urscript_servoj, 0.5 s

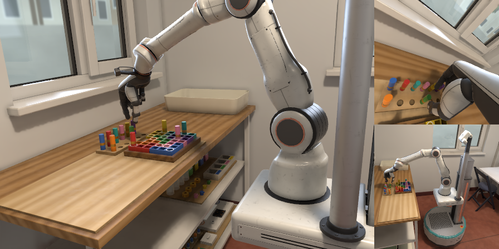R joints 12 17 97 -31 32 25, 723 -159 120, 5 -3 -100, 88 -46 6, 24, tips 21 35 176, 22 99 178, 9 61 105, -14 57 94, -31 55 85. Torso joints 355. Base. Camera -63 840 426, 46 -85 -27, -89 -46 -5
servoj([0.2049, 0.3039, 1.7015, -0.5448, 0.5617, 0.4281])
rq_move(210)
set_thumb([0.021, 0.035, 0.176])
set_index([0.022, 0.099, 0.178])
set_middle([0.009, 0.061, 0.105])
set_ring([-0.014, 0.057, 0.094])
set_little([-0.031, 0.055, 0.085])
set_torso([0.355])
set_base([0.000, 0.000, 0.0000])

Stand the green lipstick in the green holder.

servoj([0.2032, 0.3126, 1.7088, -0.5546, 0.5303, 0.4606])
set_middle([0.009, 0.062, 0.105])
set_ring([-0.014, 0.057, 0.093])
set_little([-0.030, 0.055, 0.084])
set_base([0.000, 0.000, 0.0001])
